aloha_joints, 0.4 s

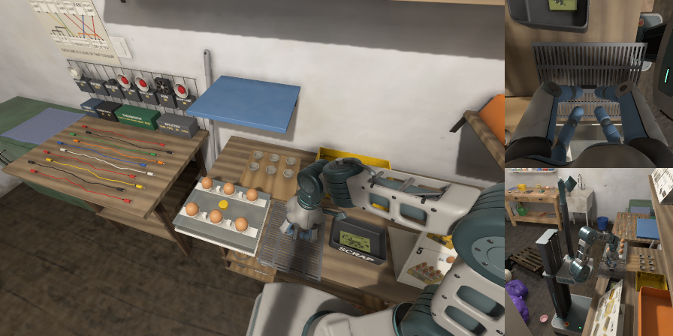R joints 61 -116 12 115 0 53 -80, 336 133 931, 0 0 -100, -71 71 0, 36, tips 0 -28 157, 27 0 157, 0 28 157, -28 0 157. Torso joints 577. Base. Head 18 48. Camera 15 188 1548, 64 21 -74, 31 -95 0
[1.067, -2.025, 0.214, 2.008, 0.002, 0.921, -1.400, 0.22, 0.000, -0.028, 0.157, 0.027, 0.000, 0.157, 0.000, 0.028, 0.157, -0.028, 0.000, 0.157, 0.577, 0.000, 0.000, 0.000, 0.315, 0.839]

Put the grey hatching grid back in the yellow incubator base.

[1.059, -2.019, 0.323, 2.070, 0.001, 0.749, -1.396, 0.17, 0.000, -0.024, 0.157, 0.024, 0.000, 0.157, 0.000, 0.024, 0.157, -0.023, 0.000, 0.157, 0.577, 0.000, 0.000, 0.000, 0.312, 0.838]
